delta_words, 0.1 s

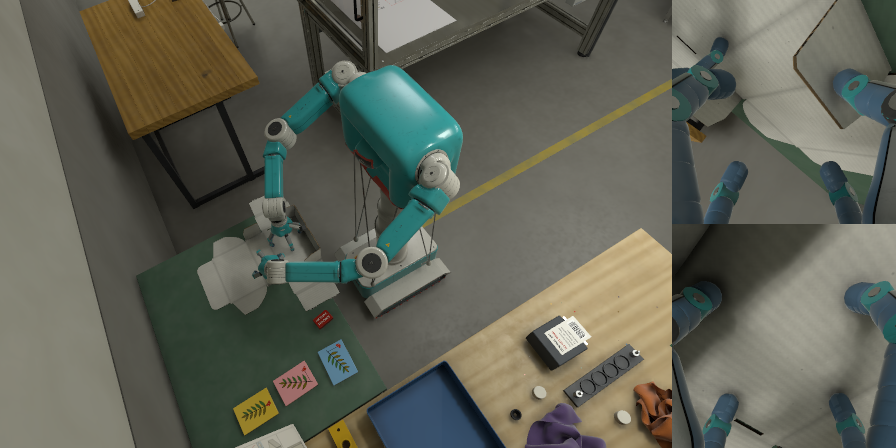R -321 1382 776, 0 100 0, -88 0 -48, 100, tips 0 -57 123, 55 0 123, 0 57 123, -58 0 123. L -366 1305 627, -39 78 49, 49 63 -61, 81, tips 0 48 123, 47 0 123, 0 -47 123, -46 0 123. Base. Camera 1396, -8 86 51, 100 9 0

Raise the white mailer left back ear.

R down 6 away 1 tipaway 1 close 1t500500500i505500500m500499500r501500500 L left 13 down 9 away 22 tipnear 4 tipright 3 close 3t500497500i500500500m500500500r500500500 B500500500
